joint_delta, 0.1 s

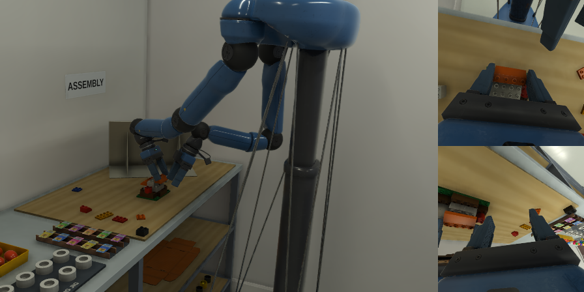R joints -41 -11 115 0 -76 1, 376 37 121, 36 30 -88, -64 77 0, 70. L joints -28 39 41 14 -107 28, 469 -45 102, -50 1 -86, 1 100 0, 62. Torso joints 797. Base. Camera -324 1533 690, 32 -92 -25, -94 -34 6

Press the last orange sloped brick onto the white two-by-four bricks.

L500513461498526494490 B500500500
